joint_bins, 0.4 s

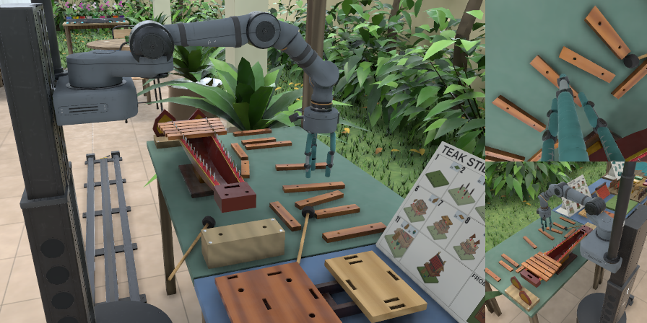R joints 24 -22 78 56 -14 55 -9, 682 -83 70, -1 0 -100, -15 -99 0, 56. Torso joints 856. Base. Camera 82 -1215 614, 28 88 -38, 95 -30 0

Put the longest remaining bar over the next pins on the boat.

127 129 132 125 128 127 128 112 128 128 128 128
